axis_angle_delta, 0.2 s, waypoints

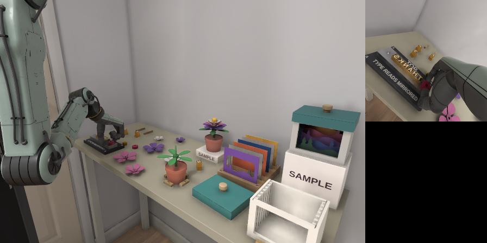R 182 366 31, 0 0 -100, 69 73 -1, 11, tips 22 33 128, 24 76 130, 8 52 88, -13 48 79. Base. Camera 347 -583 419, 16 94 -30, 98 -17 -1

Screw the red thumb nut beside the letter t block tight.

position: -0.1 0.0 0.1; rotation: -0.01 0.00 -1.00 0.5; gripper: 0.0; thumb: 0.2 1.9 -0.8; index: 0.4 -1.9 -1.1; middle: 0.0 0.0 -0.4; ring: 0.0 0.0 -0.3
base: 0.0 0.0 0.0
